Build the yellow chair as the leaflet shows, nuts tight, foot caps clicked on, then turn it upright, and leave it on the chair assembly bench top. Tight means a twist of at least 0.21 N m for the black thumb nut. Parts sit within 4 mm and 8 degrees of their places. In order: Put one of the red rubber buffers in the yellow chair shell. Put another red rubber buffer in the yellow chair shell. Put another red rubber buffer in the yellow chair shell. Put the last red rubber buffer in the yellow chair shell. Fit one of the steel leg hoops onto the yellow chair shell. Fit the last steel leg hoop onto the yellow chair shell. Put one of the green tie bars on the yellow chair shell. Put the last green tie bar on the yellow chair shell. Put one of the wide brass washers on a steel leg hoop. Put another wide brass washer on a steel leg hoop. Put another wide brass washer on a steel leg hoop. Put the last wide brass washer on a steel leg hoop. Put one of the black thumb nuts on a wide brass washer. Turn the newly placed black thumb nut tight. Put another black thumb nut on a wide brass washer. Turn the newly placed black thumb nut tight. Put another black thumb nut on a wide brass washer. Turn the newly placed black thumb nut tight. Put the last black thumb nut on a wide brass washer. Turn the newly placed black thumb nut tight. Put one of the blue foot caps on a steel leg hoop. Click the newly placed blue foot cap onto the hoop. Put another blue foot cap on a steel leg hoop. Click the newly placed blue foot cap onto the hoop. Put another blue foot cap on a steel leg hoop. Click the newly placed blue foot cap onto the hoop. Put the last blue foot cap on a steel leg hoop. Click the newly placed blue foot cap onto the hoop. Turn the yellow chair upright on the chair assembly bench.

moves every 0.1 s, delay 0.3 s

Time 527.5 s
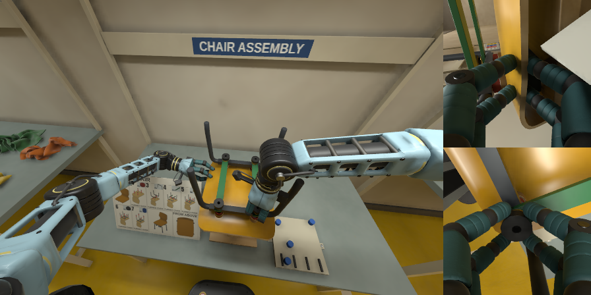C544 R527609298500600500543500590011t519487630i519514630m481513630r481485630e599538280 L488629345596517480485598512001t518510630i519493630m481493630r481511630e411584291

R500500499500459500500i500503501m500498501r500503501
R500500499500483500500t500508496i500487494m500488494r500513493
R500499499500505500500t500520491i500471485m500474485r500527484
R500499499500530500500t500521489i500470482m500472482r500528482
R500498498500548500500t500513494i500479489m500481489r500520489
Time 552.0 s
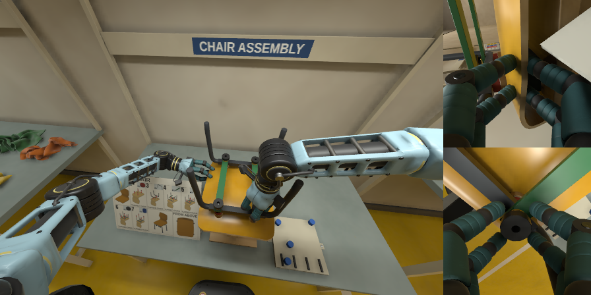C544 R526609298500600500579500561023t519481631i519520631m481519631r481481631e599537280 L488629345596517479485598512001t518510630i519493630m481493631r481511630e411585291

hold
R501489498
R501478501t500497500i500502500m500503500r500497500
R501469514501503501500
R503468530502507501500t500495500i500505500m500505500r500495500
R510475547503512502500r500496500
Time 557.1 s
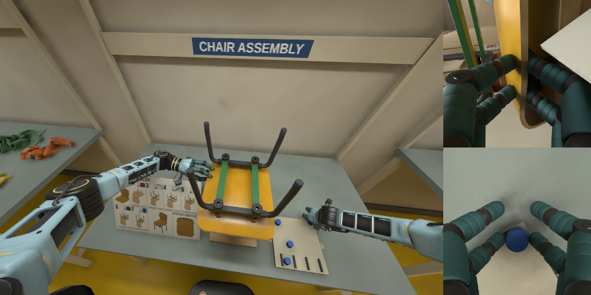C544 R612687318525591532578500438024t519480631i519521632m481520631r481479631e614574258 L487629345596517480485598512001t519510630i519493630m481493631r481511630e411585291

Rt500512495i500481491m500478490r500522490
Ri500484493m500478491
Ri500491496r500522491
Rt500498501i500502501m500487495r500513495
Rt500492503i500511504m500497499r500504499
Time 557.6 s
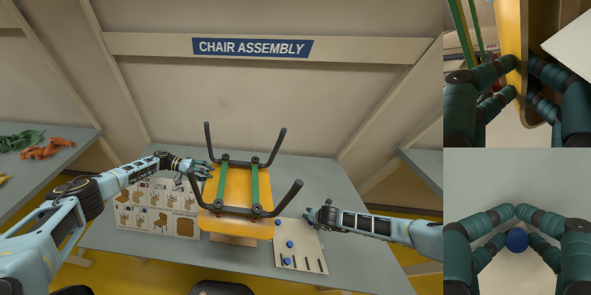C544 R612687318525591532578500438000t518492627i519504625m481518630r481482631e614574258 L487629345596517480485598512001t519510630i519493630m481493631r481511630e411585291

Rt500493503i500510504
Rt500497501i500505502m500493498r500507498
Rt500506498i500492497m500484495r500516494
R499499500t500511496i500484493m500478491r500523491
Rt500509496r500522490
Rt500504498i500493496r500521491
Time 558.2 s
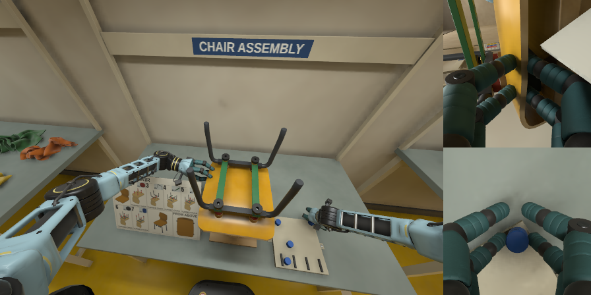C544 R612687318525591532578500438011t518485630i519512629m481519631r481481631e614574258 L487629345596517480485598512001t519510630i519493630m481493631r481511630e411585291

R500499499t500498501i500503501m500488496r500512496
Rt500493503i500511504m500497499r500503499
hold
Rt500499500i500502501m500490497r500510497
R500494499t500506497i500491496m500483494r500517493
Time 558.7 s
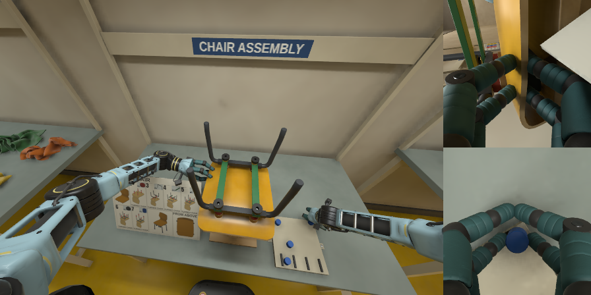C544 R612687318525591532578500438000t518490628i519505626m481518631r481482631e614574259 L487629345596517480485598512001t519510630i519493630m481493631r481511630e411585291

R500484499t500510496i500485493m500479491r500522491
R499470499500499500500m500479491r500522490e510480495
R498457500t500504498i500494497m500480491r500521491e514473489
R496446503500496500500t500498501i500502501m500488496r500512496
R492438506500492500500t500492503i500511504m500497499r500503499 Lt499474483i500531480
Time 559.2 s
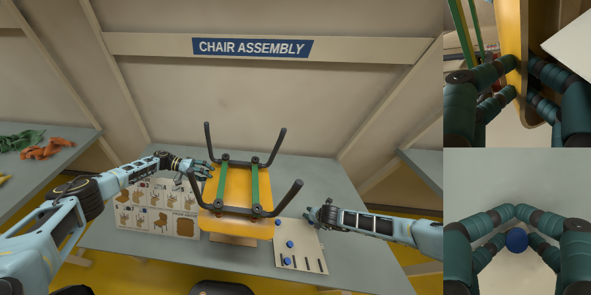C544 R612685318525591532578500438000t518492627i519504626m481517630r481482631e615573258 L487629345596517480485598512001t519510630i519493630m481493631r481511630e411585291

R488431510500488500500
R485428512500485500500t500497501i500505502m500494498r500507498
R483426514499483500500t500505498i500493497m500486495r500515495
R482426514499483500500t500511496i500484493m500478491r500522491
R482425514499482500500t500509496
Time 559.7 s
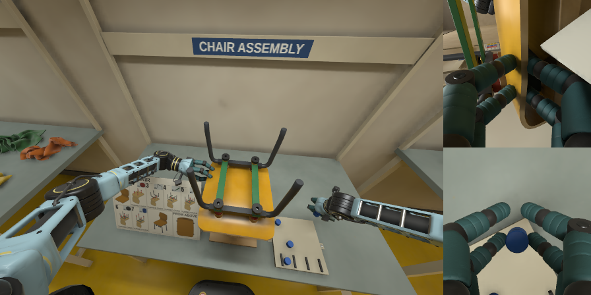C544 R610663320523591534584500445011t518485630i519513629m481518631r481481631e621562251 L487629345596517480485598512001t518510630i519493630m481493631r481511630e411585291

R481425514500482501500i500492496m500479491
R479425512500482501500t500498500i500502501m500488495r500512495
R477425510500483501500t500492503i500511504m500497499r500503499
R474426507500484500500
R472427505500484500500t500497501i500505502m500493498r500507498e499484502 Le500499501
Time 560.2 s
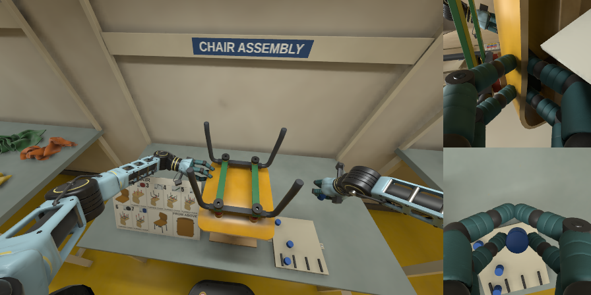C544 R604636326515591538593500464000t518492627i519504626m481517631r481482631e625554241 L487629345596517480485598512001t518510630i519493630m481493631r481511630e411585291

R470427503500484500500t500506498i500493497m500485495r500515494
R469428502500485500500t500511495i500484492m500478490r500523490
R468428501499485500500i500486493
R468428500499485500500t500504498i500492496m500479491r500521491
R467427500500485500500t500498502i500502502m500488496r500513496
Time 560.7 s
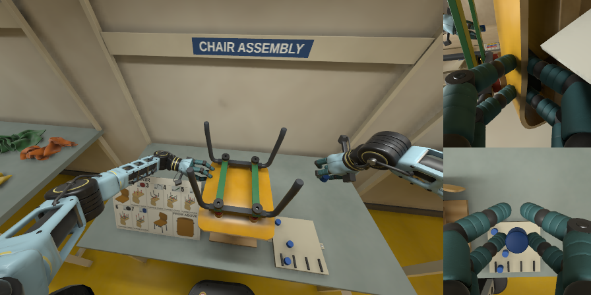C544 R594608330506591541599500485008t518487629i519511628m481518631r481482631e625549239 L487629345596517480485598512001t518510630i519493630m481493631r481511630e411584292

R467428500500485500500t500492503i500511504m500497499r500504499
R463430501500485500500i500510504r500504499e488471523
R458434503500485500500t500499500i500501501m500490497r500511497
R449444505500486500500t500508497i500489496m500482493r500518493
R440457507500488501500t500511496i500485493m500478491r500522491
